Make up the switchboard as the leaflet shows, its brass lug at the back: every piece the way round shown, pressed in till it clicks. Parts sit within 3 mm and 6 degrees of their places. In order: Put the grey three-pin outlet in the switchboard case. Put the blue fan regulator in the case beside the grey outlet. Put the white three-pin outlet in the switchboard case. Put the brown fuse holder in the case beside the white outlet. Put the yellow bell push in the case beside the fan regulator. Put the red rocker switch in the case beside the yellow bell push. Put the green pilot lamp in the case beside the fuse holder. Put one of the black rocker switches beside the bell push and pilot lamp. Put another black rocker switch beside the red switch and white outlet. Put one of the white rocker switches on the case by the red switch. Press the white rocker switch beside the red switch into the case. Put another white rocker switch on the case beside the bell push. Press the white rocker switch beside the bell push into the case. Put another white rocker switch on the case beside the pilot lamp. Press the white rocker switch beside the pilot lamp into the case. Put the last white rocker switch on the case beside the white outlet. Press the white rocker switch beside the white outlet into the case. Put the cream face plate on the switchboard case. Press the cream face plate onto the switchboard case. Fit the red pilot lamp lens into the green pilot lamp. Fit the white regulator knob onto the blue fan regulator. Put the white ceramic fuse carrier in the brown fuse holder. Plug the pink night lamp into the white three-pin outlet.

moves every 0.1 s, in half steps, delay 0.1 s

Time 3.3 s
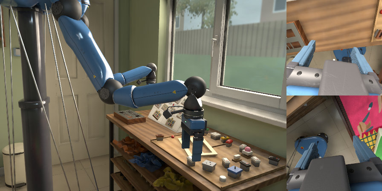C511 R546587443500600500517500401094e472538473 L515587651500600500517500401094e445544616

hold
R498480505499502498500
R495452513498506496500
R487442530494512492500
R479446551492520486500
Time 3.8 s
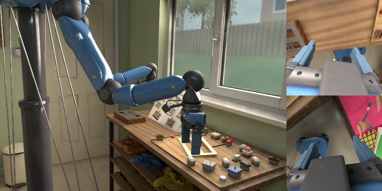C511 R545580445502600499513498401094e472539474 L515587650500600500517500401094e445544616

R473460565490526483500
R471476571491528480500
R472490572493530479500
R472496572493530479500
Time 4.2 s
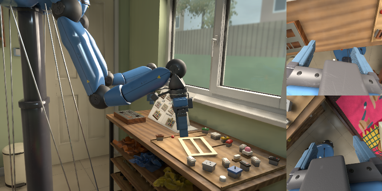C511 R539573460515598489493490401094e461546483 L515587651500600500517500401094e445544616

R473500570494528477500
R473500570494526477500
R471498571495526476500
R471498571497526475500
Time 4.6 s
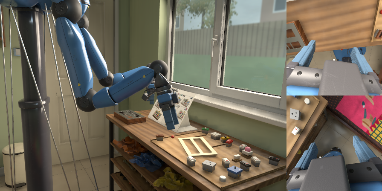C511 R533572476529593479470489405094e446551490 L515587651500600500517500401094e445544616

R473498570497526475500
R473498570499526474500
R475498564500524476500
R478498557501520478500
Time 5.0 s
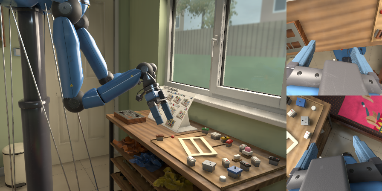C511 R527572491542586470450495414094e432553493 L515587651500600500517500401094e445544616

R484498538501512484500
R494500516
hold
hold
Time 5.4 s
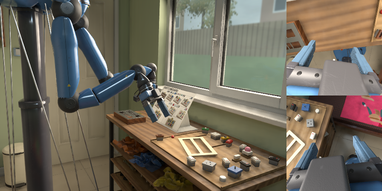C511 R524571498547582467443500418094e427553492 L515587651500600500517500401094e445544616

hold
B501500503
B502500509
B504500518
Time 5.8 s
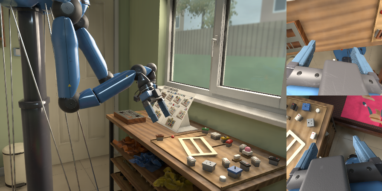C511 R525571499548582468444500417094e427553492 L515587651500600500518500402094e445544616

B507500528
B509500537
R501500502 B511501544
B512501552
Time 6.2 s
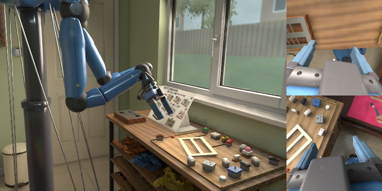C511 R532571511550582473452500412094e434553495 L507587662500600500527500404094e441544620

B514501559
B515500565
B517501570
B518501574
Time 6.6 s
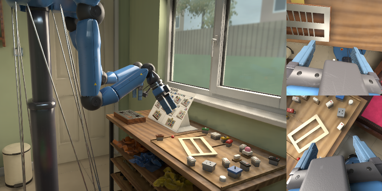C511 R541571539555582482469500405094e447553504 L488587682500600500544500410094e432544628

B518501577
B518501579
B519502579
B519501579
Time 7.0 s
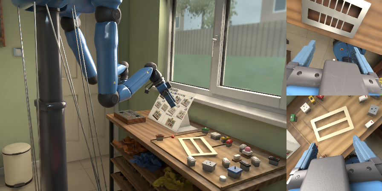C511 R546572575557582496493500400094e462553518 L460587702500600500564500424094e419544636

B519501578
B518501576
B517501571
B516501567
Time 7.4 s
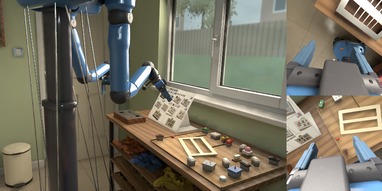C511 R541572612556582509516500401094e474553537 L428587715500600500581500441094e404544641

B515501561
B513501555
L499498498 B511500548
B509500540
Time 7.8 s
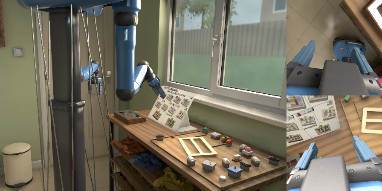C511 R532572638554582519534500406094e480553553 L402587719500600500590500457094e391544642

B507500531
B505500522
B503500514
hold
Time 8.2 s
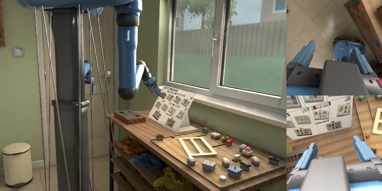C511 R526571650552582524542500409094e482553562 L390587719500600500594500465094e384544641

hold
hold
hold
hold
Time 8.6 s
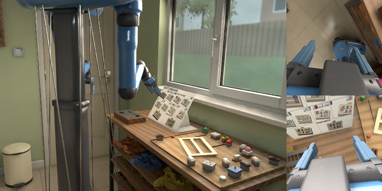C511 R526571650552582524542500409094e482553563 L389587719500600500594500465094e384544641

hold
R500502500 L500502500
R500508500e500510500 L500508500e500510500
R500522500e500524500 L499522498e500524500
R500534500e500536500 L500534500e500536500
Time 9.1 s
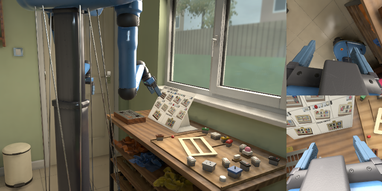C511 R526572650552582525542500409094e482554563 L389588719500600500594500465094e384544641

R500544500e499540498 L500544500e500540500
R500552500e500540496 L500552500e499542498
R500546500e498540496 L500546500e499540498
R499540498e500540500 L500540500e500540500
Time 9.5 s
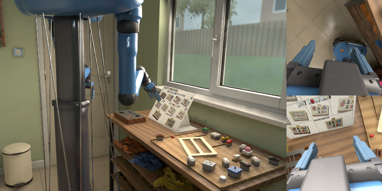C511 R526582650552582524542500409094e482562562 L389598719500600500594500465094e384553641

R499538498e500540500 L500538500e500540500
R500538500e500540500 L500538500e500540500
R500538500e501540502 L500536500e500540500
R500540500e500540500 L500540500e500542500
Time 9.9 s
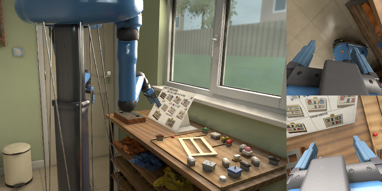C511 R526591650552582525542500409094e482571562 L389607719500600500594500465094e384562641

R500538500e500540500 L500540500e500540500
R500538500e500540500 L499538498e500540500
R500538500e501540502 L499538498e500540500
R500532500e502540504 L500532500e501540502
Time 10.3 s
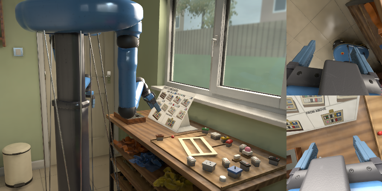C511 R526600650552582525542500409094e482580562 L389616719500600500594500465094e384571641

R500520500e500534504 L500520500e501532502
hold
hold
hold
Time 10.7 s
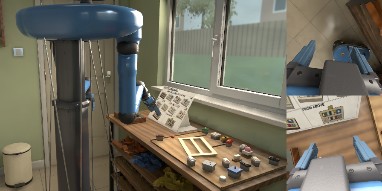C511 R526605650552582524542500409094e482587563 L389620719500600500594500465094e384577641

hold
hold
R529500482502506504461
R558500463502510510500
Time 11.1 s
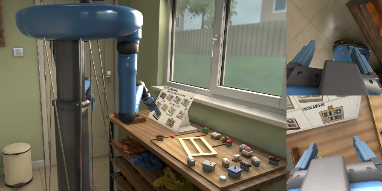C511 R526605650552582525542500409094e482586563 L389620719500600500594500465094e384577641

R573502449504514514500
R582502438504516514500
R580502430504516514500
R573502425502516514500
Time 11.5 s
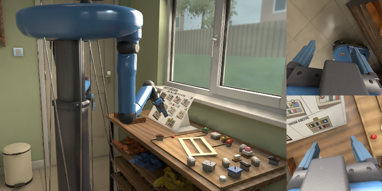C511 R541605640546586522533506406075e481586561 L389620719500600500594500465094e384577641

R566500419501518513500
R564500414501518513500
R557502408501518513500
R551502404501518513500
